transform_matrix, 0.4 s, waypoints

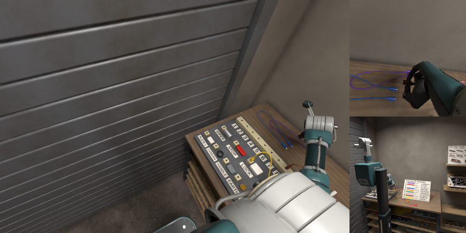R 183 -750 966, 20 -11 -97, -44 -90 1, 1, tips 16 35 106, 20 56 107, 7 45 62, -10 43 55, -22 42 51. Base. Head -25 52. Camera 118 -39 1592, 56 -26 -79, -42 -91 0
matrix: 0.877 -0.437 0.198 0.183 -0.424 -0.899 -0.110 -0.750 0.227 0.013 -0.974 0.966; gripper: 0.001; thumb: 0.016 0.035 0.106; index: 0.020 0.056 0.107; middle: 0.007 0.045 0.062; ring: -0.010 0.043 0.055; little: -0.022 0.042 0.051
base: 0.000 0.000 0.000
head: -0.437 0.906

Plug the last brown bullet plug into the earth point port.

matrix: 0.991 -0.081 -0.104 0.180 -0.081 -0.997 0.005 -0.648 -0.104 0.003 -0.995 0.989; gripper: 0.000; thumb: 0.019 0.052 0.096; index: 0.022 0.041 0.098; ring: -0.010 0.044 0.055; little: -0.021 0.041 0.052
head: -0.436 0.906
